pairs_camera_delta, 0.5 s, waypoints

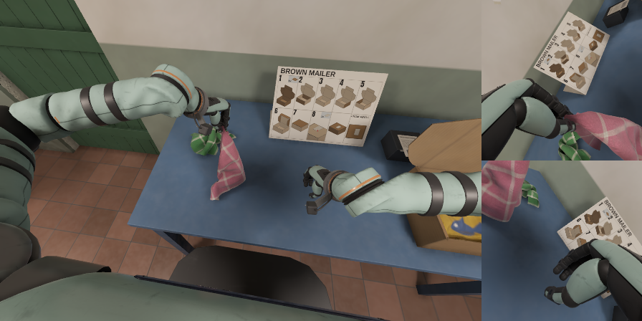R 189 78 544, 1 57 82, -11 -82 57, 20, tips 13 23 104, 18 55 105, 4 56 106. L -50 -91 541, 5 53 85, -61 69 -39, 0, tips 12 -32 105, 18 -42 105, 3 -38 106. Base. Head 9 54. Camera 704, 0 -57 -82

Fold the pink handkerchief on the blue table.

R: position x=+0 y=+0 z=+0 grip=+1 thumb thumb_x=+0 thumb_y=-1 thumb_z=+0 index index_x=+0 index_y=+0 index_z=+0 middle middle_x=+0 middle_y=+0 middle_z=+0 | L: position x=+11 y=-13 z=-26 rotation rx=+2.4 ry=+10.4 rz=+11.4 grip=+1 thumb thumb_x=+2 thumb_y=-13 thumb_z=-4 index index_x=-1 index_y=+7 index_z=-3 middle middle_x=+1 middle_y=+3 middle_z=-2
